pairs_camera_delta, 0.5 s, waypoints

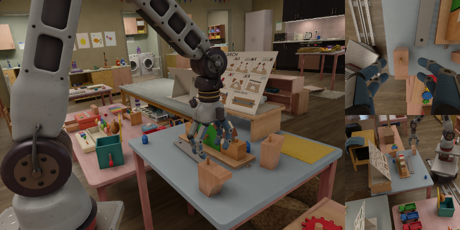R 114 98 676, 8 94 33, 85 -24 47, 67, tips 18 -42 147, 18 41 146, -18 41 146, -18 -42 147. Base. Camera 472, -9 -95 -31

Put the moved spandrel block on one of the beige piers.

position x=+1 y=+11 z=+0 rotation rx=-1.0 ry=+0.3 rz=-0.2 grip=+1 thumb thumb_x=+0 thumb_y=+0 thumb_z=+0 index index_x=+0 index_y=+0 index_z=+0 middle middle_x=+0 middle_y=+0 middle_z=+0 ring ring_x=+0 ring_y=+0 ring_z=+0 | base forward=+0 left=+0 turn_left=+0.0
